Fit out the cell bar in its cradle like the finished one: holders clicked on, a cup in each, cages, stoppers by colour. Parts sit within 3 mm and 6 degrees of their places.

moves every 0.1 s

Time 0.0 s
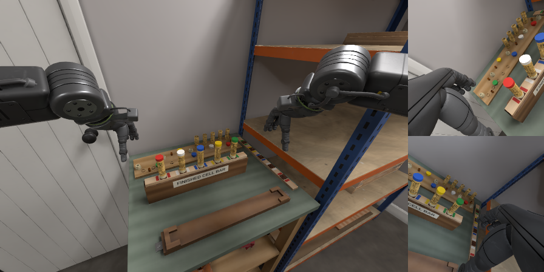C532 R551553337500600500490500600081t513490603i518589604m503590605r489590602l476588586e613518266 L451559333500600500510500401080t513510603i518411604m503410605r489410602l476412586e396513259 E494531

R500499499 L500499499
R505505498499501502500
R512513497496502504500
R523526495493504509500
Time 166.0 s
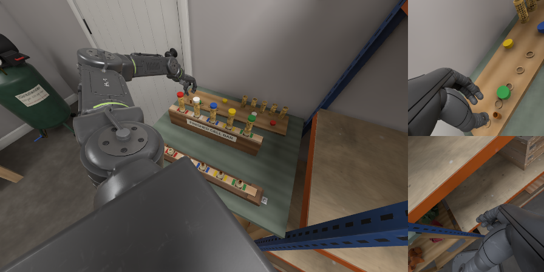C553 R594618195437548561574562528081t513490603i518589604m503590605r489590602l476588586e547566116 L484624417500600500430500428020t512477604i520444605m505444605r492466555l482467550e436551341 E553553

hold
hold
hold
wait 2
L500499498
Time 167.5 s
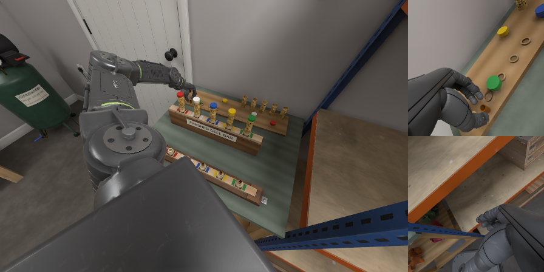C553 R594618195437548561574562528081t513490603i518589604m503590605r489590602l476588586e547566116 L483635416500600500431500427020t512477604i520444605m505444605r492466555l482467550e440554342 E553553

L500506499
hold
hold
Lt500498500i500502500m500503500
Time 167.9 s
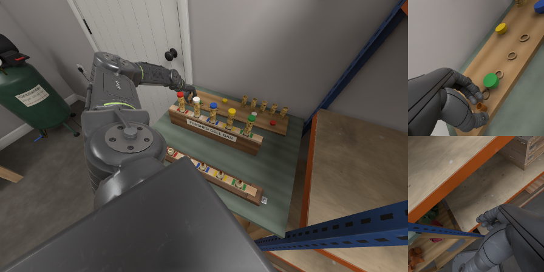C553 R594618195437548561574562528081t513490603i518589604m503590605r489590602l476588586e547566116 L483636416500600500432500427020t512477604i520444605m505444605r492466555l482467550e441554343 E553553

Lt500495500i500505500m500506500
hold
Lt500496500i500505500m500506500
Lt500496500i500505500m500506500
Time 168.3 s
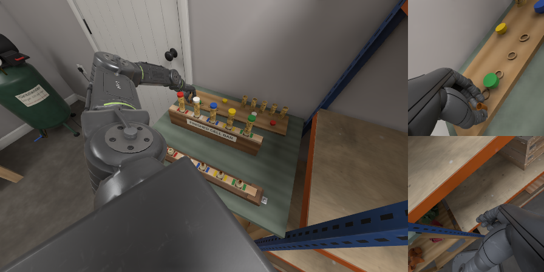C553 R594618195437548561574562528081t513490603i518589604m503590605r489590602l476588586e547566116 L483636416500600500432500427009t513472604i520450605m505451606r492466555l482467550e441554343 E553553

Li500505500m500506500
Lt500498500i500505500m500506499
Li500501500m500502499
Lt501493498i499502499m499503498r500500499l500500499
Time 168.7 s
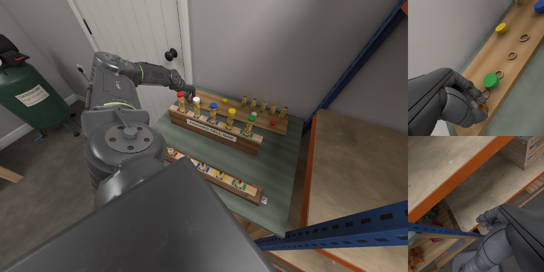C553 R594618195437548561574562528081t513490603i518589604m503590605r489590602l476588586e547566116 L483636416500600500432500427006t513473605i520453606m506454606r492466555l482467550e440554343 E553553

Lt501491497r500500497l500500498
L500498499t501491497i499504498m500504498
L500489499t500492498l500500498
L500478499499501500500r500500498l500500498
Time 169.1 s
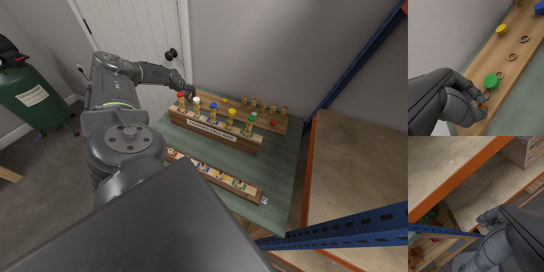C553 R594618195437548561574562528081t513490603i518589604m503590605r489590602l476588586e547566116 L483635416500600500432500427005t513471604i520453605m506454606r492466552l482467547e440554342 E553553

L499461499499505500500r500500498
L499447498500509500500
L499437496500514500500r500499498l500499498
L498433493500518500500
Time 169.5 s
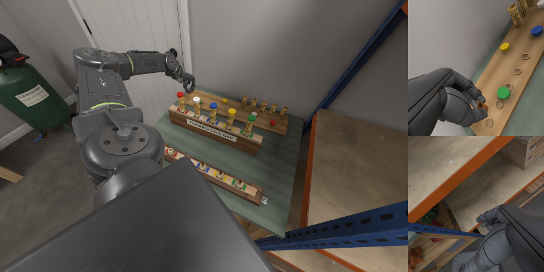C553 R594618195437548561574562528081t513490603i518589604m503590605r489590602l476588586e547566116 L483617416500600500424500435005t513471605i520453605m506454606r492466550l482466545e435550340 E553553

L497433487500520500500
L496435481500521500500
Re500499500 L495440471500521500500e479497484
L493446461500522500500
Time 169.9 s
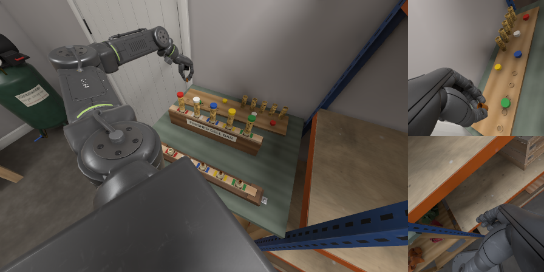C553 R594618195437548561574562528081t513490603i518589604m503590605r489590602l476588586e547566116 L482596409499600501411500455005t513471605i520453605m506454606r492465549l482466545e428547336 E553553

L491457451499522499500
L489467443499522500500
L488477438499521500500
L487485435499521500500
